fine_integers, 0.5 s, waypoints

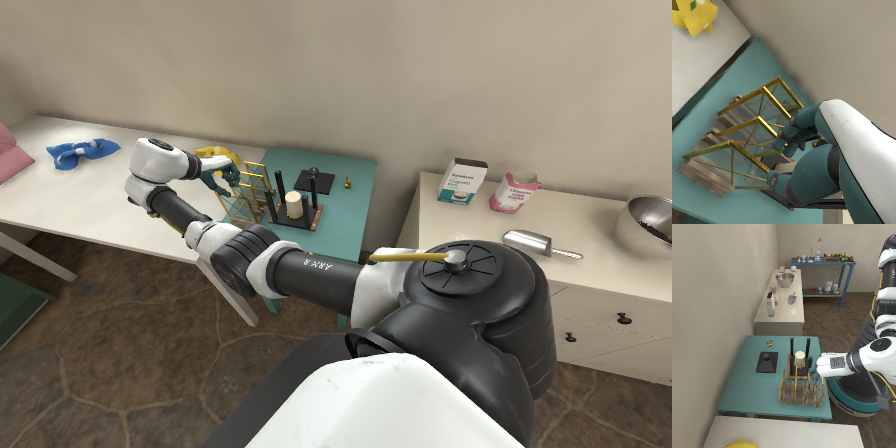R 629 -232 169, -18 -20 -96, 50 -86 9, 22, tips 15 28 124, 24 65 125, 6 65 125, -10 40 66, -22 39 59. Base. Head -47 51. Camera 51 -57 674, 42 -45 -79, -73 -69 1
62875,-23243,16913,28719,7561,-3453,2190,1474,2814,12431,2382,6500,12504,640,6508,12487,-985,4029,6580,-2153,3930,5924,0,0,0,-8121,8945

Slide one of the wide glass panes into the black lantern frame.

62993,-23256,13705,28740,7506,-3475,1030,1478,3564,12435,2387,5928,12512,639,5933,12495,-989,4036,6571,-2133,3933,5932,7,3,-2,-8117,8946
